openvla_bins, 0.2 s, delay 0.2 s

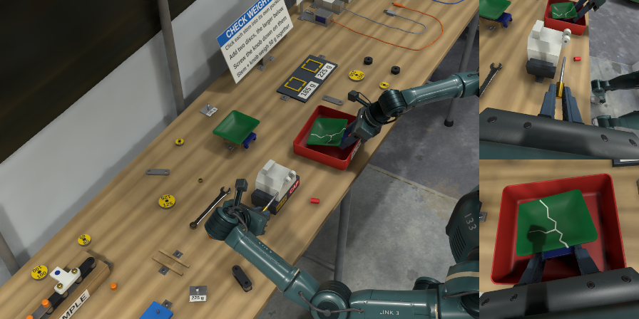R 314 -63 1895, -49 44 75, 33 -71 63, 49. L 56 136 1626, 47 -4 88, 82 38 -42, 12. Base. Camera 1395, -6 -68 -73

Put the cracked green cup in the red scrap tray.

128 128 128 128 128 128 146 128 128 128 128 128 128 0 128 128 128
